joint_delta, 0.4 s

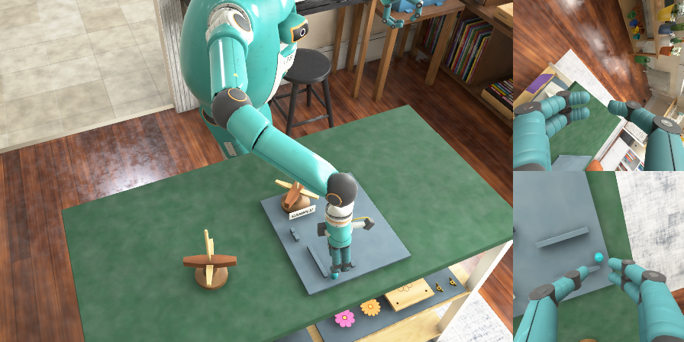R joints 62 87 -67 63 -81 69 -129, 466 -639 881, 10 -8 -99, 47 -87 12, 27, tips 0 -22 146, 12 21 147, -12 21 147. L joints 68 61 -30 129 -118 101 67, 481 193 1061, 58 -5 -81, 82 0 58, 23, tips 0 21 130, 12 -19 131, -12 -19 131. Torso joints 470. Base. Camera 496 -1269 1864, -23 63 -74, 94 35 0

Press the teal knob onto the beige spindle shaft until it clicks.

R530411496308524593397501t500500501i500500500m500500500 L500500500500500500500501i500500500m500501500 B500500500
